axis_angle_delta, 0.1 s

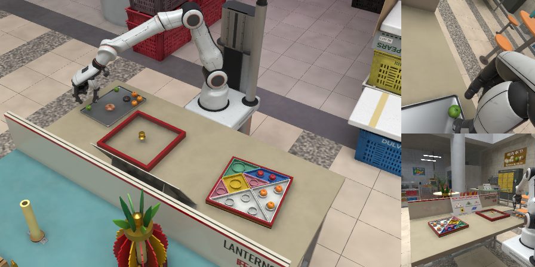R 539 -436 62, 0 0 -100, 69 -73 0, 26, tips 22 33 177, 22 100 178, 9 62 105, -14 58 93, -30 56 84. Base. Camera 1650 963 1348, -63 -41 -66, -56 83 2

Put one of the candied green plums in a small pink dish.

position: 0.2 0.1 -0.3; rotation: 0.90 0.34 -0.26 0.1; gripper: 2.3; thumb: 0.0 0.4 0.0; index: 0.0 -0.3 0.0; middle: 0.0 0.0 0.0; ring: 0.0 0.0 -0.1; little: 0.0 0.0 0.0
base: 0.0 0.0 0.0
